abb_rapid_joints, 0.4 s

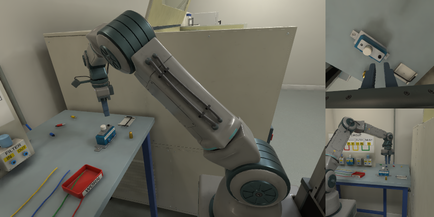R joints 3 41 -44 78 29 73 95, 571 -283 123, 0 0 -100, 59 -81 0, 17. Torso joints 501. Base. Camera 184 312 453, 20 -87 -44, -98 -20 -5
MoveAbsJ [2.7,41.2,-44.3,77.8,29.0,72.7,95.2], vmax, fine, tool0;
g_MoveTo 16.9;
Set_torso [501.4];
Set_base [0.0,0.0,0.0];

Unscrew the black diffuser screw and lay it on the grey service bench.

MoveAbsJ [2.8,43.3,-42.9,80.9,30.5,67.8,94.1], vmax, fine, tool0;
Set_base [-0.1,0.0,0.0];
